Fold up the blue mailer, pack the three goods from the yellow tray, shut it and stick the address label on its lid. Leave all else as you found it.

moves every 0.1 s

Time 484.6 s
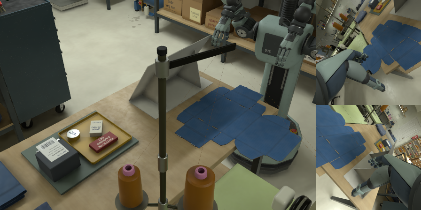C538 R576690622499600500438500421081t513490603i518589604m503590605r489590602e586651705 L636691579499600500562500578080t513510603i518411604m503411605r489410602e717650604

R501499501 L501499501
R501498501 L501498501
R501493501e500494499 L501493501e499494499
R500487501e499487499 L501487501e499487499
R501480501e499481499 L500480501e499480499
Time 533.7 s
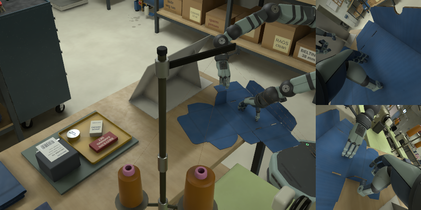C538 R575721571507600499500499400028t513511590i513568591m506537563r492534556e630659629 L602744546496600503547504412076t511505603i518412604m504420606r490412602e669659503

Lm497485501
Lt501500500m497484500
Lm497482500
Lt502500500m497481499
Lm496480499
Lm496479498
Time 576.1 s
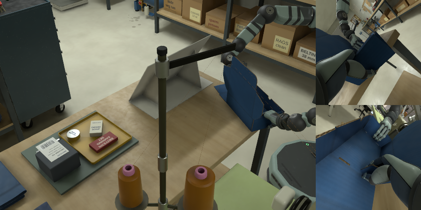C538 R591744575506600500519499402000t512533603i517542603m503544603r489546601e629665638 L616743526485594530540533414018t512470605i517438604m503441605r490435602e690673476

L498484501496499496500t503489496m500499500
R502522505 L498474502490499493500t502490496m500501500
R502521505 L497465503486500491500
L497460501486500492500i500501500r500501500
L501467496487500493500t501494498i500502500m500501500r500502500
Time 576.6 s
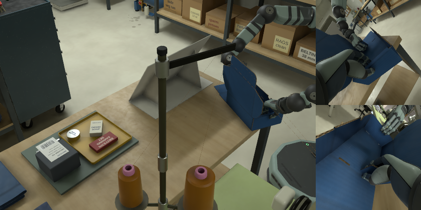C538 R591744574506600500519499402000t512533603i517542603m503544603r489546601e629664638 L616728525496599511543512410012t513464602i517438604m503441605r490435602e688658480

L507481489488500494500i500502500m500502500r500503500
L508497487491500495500t500504501i500502500m500502500
L505509492t499513503i500501501r500502500
L501516498t499516503r500502500
L499518500t499512502i500501501r500502500
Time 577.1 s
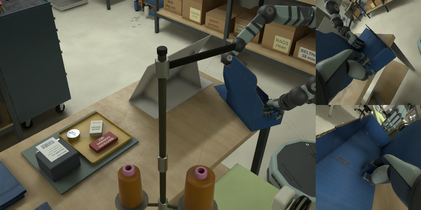C538 R591744575506600500519499402000t512533603i517542603m503544603r489546601e629665638 L619728521501600502543501410017t513473604i517444604m503444604r490438602e688651482

L499519499r500503500
Li501495501m500498501r500502501
L499505501m500496503e499503500
L499489500t500501500i501493502m500495503e502494501
L498481501i501493502e502490502
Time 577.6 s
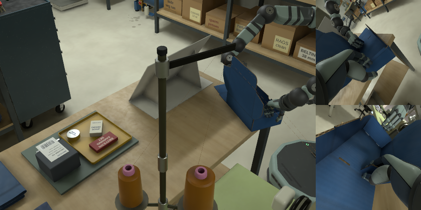C538 R591744574506600500519499402000t512533603i517542603m503544603r489546601e629665638 L619728520501600502543501410022t512477605i518442605m504443605r490441602e688652481

L498484502r500501500
Li500501500m500501500
Li499504499m500501499
L498501500i499505499
L498502500
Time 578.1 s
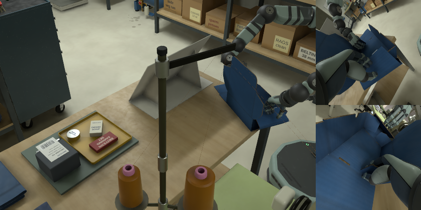C538 R591744574506600500519499402000t512533603i517542603m503544603r489546601e629664638 L619724521502600501543501410023t512478605i518442605m504443605r490442602e689650481

L497507502499500501500
L496513504498501502500
L497515504
L499519501i500497501
L500523499
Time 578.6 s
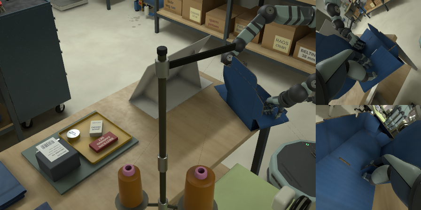C538 R591744575505600500519499402000t512533603i517542603m503544603r489546601e629665638 L618726522498600501542502409017t512478605i517450603m504447603r490443602e688651482

L500528497i501492503m499496503
R502522504 L501528497i501489504m499494504
R502523504 Li501486504m499492505r499498501
Li501483505m499489506r499497501
L501524498i501480505m499487506r499496501
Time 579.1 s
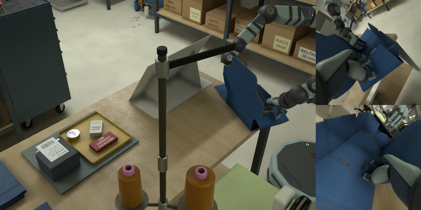C538 R591744575505600500519499402000t512533603i517542603m503544603r489546601e629665638 L618726522496600501542503409014t512478605i518453602m503450602r490445601e688652481

L501517498i501478505m499486507r499496502
L501509498i501477505m499485507r499496502
L500498499i501479503m500488504r500499500
L499490499i500486501r501501499
R502522505 L498490501i500499500m500497501r501502499
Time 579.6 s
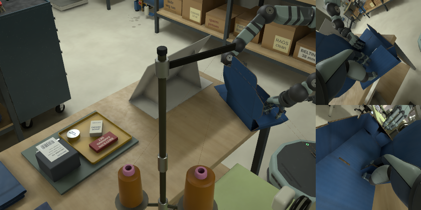C538 R591744575506600500519499402000t512533603i517542603m503544603r489546601e629665638 L618724522500600500542500409034t512478605i518429607m503434608r489442602e688650482

R502521505 L498495501i499511499m500505499
Li500513498m500508497
L498500500i500509498m500507497
Li500504499
hold
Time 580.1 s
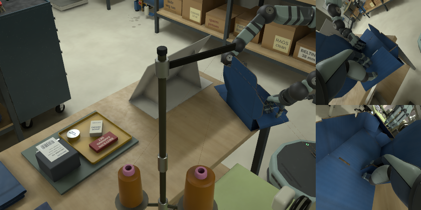C538 R591744575506600500519499402000t512533603i517542603m503544603r489546601e629664638 L618723522500600500542500409023t512478605i518442605m503442606r490443602e689649482

L499502500
L499507499
L500513497
L499516497
L500519498
